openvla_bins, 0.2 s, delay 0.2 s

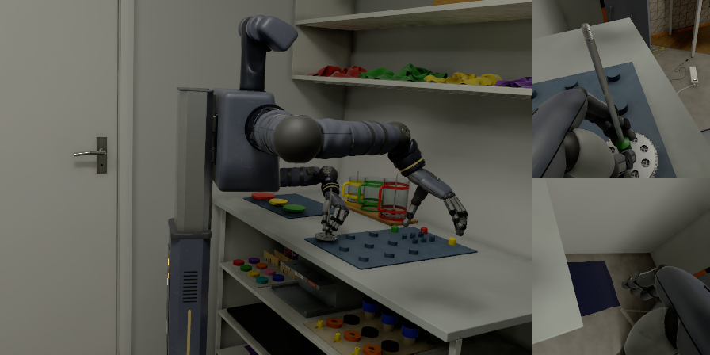R 382 110 1278, -6 98 18, 95 11 -28, 96, tips 15 -12 123, 21 106 124, 4 106 125, -13 107 122, -28 104 102. L 209 172 1903, -35 92 -19, -60 -6 80, 8, tips 15 -35 124, 24 -57 125, 6 -60 126, -10 -43 56, -22 -42 51. Base. Camera 565, 5 -98 -19

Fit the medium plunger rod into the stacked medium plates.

128 128 128 128 128 128 255 128 128 128 128 128 128 128 128 128 128 128 128 128 128 128 128 126 127 128 128 128 0 128 128 128 128 128 128 128 128 128 128 128 128 128 128 128 128 128 128
